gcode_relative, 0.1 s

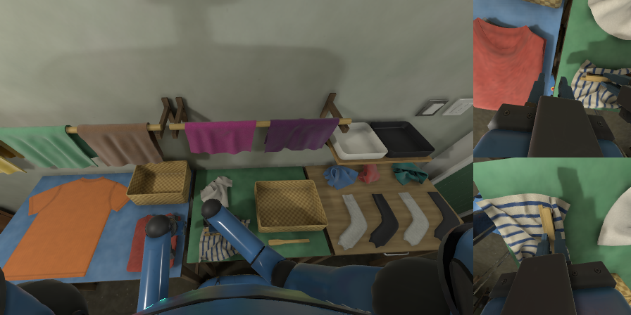R 375 73 831, 2 1 -100, 100 8 2, 13. L 360 229 886, 26 0 -97, -1 -100 0, 30. Base. Head -3 52. Camera 106 -4 1684, 62 -3 -78, -5 -100 0

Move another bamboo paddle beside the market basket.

T1 G91 G1 X-0.1 Y0.9 Z1.0 A0.0 B0.0 C0.0 S0.0
